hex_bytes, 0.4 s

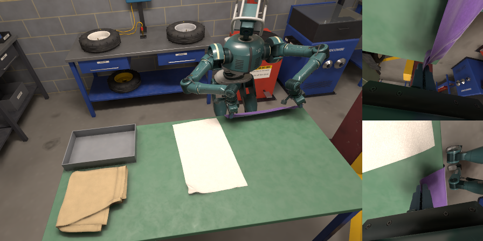R 264 951 1032, 10 99 8, -12 -7 99, 2. L 706 937 1092, 52 85 12, -16 -4 99, 3. Base. Camera 1823, -3 69 73, 100 5 0

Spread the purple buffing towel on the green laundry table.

7F466F82B73F7FD813F4F81366B82276D7FA865FCC800800800
